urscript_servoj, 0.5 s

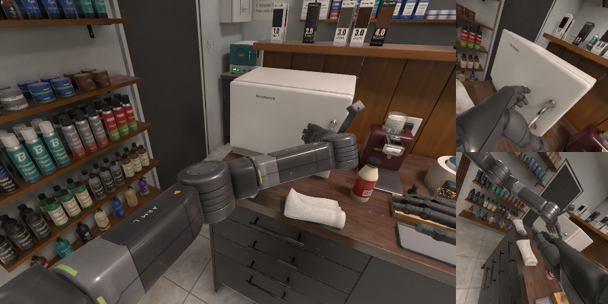R joints 128 66 -132 111 -39 29 131, 454 -200 1093, 17 30 -94, 47 81 34, 30, tips 56 104 74, 27 143 97, 4 153 102, -18 144 97, -40 123 85. L joints 82 1 -75 52 8 -69 148, 763 17 1131, 82 -36 -44, -41 -91 -2, 94, tips 14 2 125, 26 -118 118, 4 -96 125, -12 -96 122, -28 -94 107. Torso joints 343. Base. Head 26 31. Camera 81 37 1457, 76 37 -53, 44 -90 -1
servoj([2.2301, 1.1576, -2.3109, 1.9391, -0.6843, 0.5045, 2.2897]) # right
rq_move(176) # right
set_thumb([0.056, 0.104, 0.074]) # right
set_index([0.027, 0.143, 0.097]) # right
set_middle([0.004, 0.153, 0.102]) # right
set_ring([-0.018, 0.144, 0.097]) # right
set_little([-0.040, 0.123, 0.085]) # right
servoj([1.4265, 0.0228, -1.3117, 0.9094, 0.1356, -1.1999, 2.5849]) # left
rq_move(6) # left
set_thumb([0.014, 0.002, 0.125]) # left
set_index([0.026, -0.118, 0.118]) # left
set_middle([0.004, -0.096, 0.125]) # left
set_ring([-0.012, -0.096, 0.122]) # left
set_little([-0.028, -0.094, 0.107]) # left
set_torso([0.343])
set_base([0.000, 0.000, 0.0000])
set_head([0.4519, 0.5484])

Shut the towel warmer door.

servoj([2.2319, 1.1615, -2.3112, 1.9396, -0.6850, 0.5073, 2.2889]) # right
set_middle([0.004, 0.154, 0.102]) # right
set_little([-0.040, 0.123, 0.086]) # right
servoj([1.3927, 0.2882, -1.2587, 1.4593, 0.1699, -1.4916, 2.5654]) # left
rq_move(0) # left
set_thumb([0.016, 0.012, 0.123]) # left
set_index([0.022, -0.106, 0.124]) # left
set_middle([0.004, -0.106, 0.125]) # left
set_ring([-0.012, -0.107, 0.122]) # left
set_little([-0.028, -0.103, 0.103]) # left
set_base([0.000, 0.000, -0.0008])
